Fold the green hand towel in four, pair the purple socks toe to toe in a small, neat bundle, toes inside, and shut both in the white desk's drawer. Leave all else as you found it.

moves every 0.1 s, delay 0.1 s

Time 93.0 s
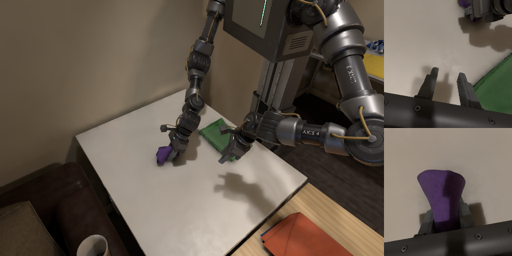C543 R472706423454588486470500595029e508632504 L528675396455589512525500597036e601596340

hold
hold
hold
hold
R501495503500500498490 L499501506
R505487506500499497500 L498503513500501501500
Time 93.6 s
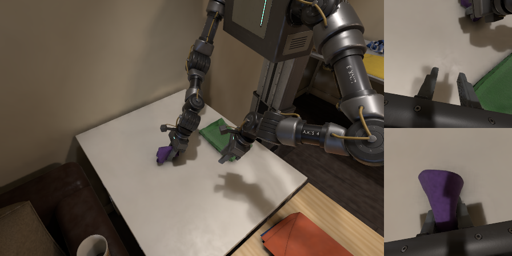C543 R473705424455588485469500595022e508632505 L528675396455589512525500597036e601596340

R510475510500497495494 L496504522500503502500
R515467516499495494500 L496505528499504502500
R517469525499495494500 L496506530498505501500
R518476535500496495500 L496506528497506501500
R517485543502496496500 L496505524495508500500
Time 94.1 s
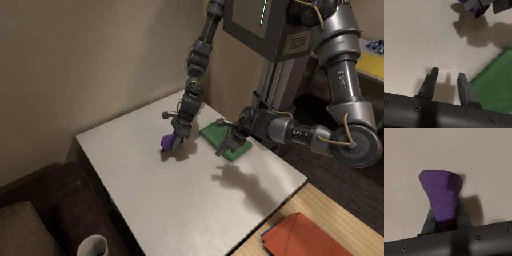C543 R480692434464592482463504593023e508638522 L526678409454588513533503595036e596606346

R517491548502496496500 L497504521494509499500
R517494551502496497500 L496503520494509499500
R518495552502496497500 L497504520494509499500
R517496552502496497500 L497504520494509499500
R518496552502496497500 L497504519494509499500
